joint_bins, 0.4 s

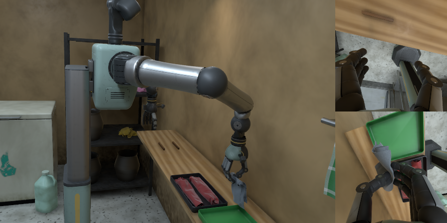R joints 92 58 -113 98 -69 -1 -39, 501 -366 170, 0 0 -100, -98 20 0, 4, tips 0 -9 143, 23 8 145, 0 12 146, -23 9 145. L joints 99 83 -119 129 -72 -12 -128, 338 386 186, 1 -1 -100, 14 -99 1, 110, tips 0 65 145, 23 -63 147, 0 -63 147, -23 -63 147. Torso joints 931. Base. Camera -122 -1311 691, 31 92 -23, 95 -30 6

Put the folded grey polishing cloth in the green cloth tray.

123 135 122 103 139 133 76 0 128 128 128 128 128 128 128 128 128 128 128 128 128 128 128 128 128 128 128 223 128 128 128 128 128 128 128 128 128 128 128 128 128 128 128 128
